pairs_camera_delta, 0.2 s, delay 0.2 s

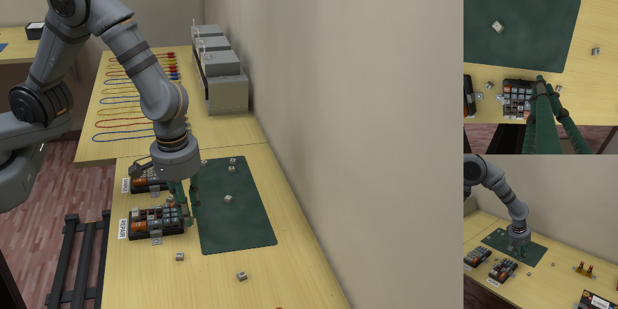R -100 142 935, 10 83 56, 88 19 -44, 20. Base. Camera 687, -1 -84 -54

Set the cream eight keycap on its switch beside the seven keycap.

position x=-19 y=-7 z=+10 rotation rx=+3.1 ry=+32.3 rz=+23.3 grip=-2 | base forward=+0 left=+0 turn_left=+0.0
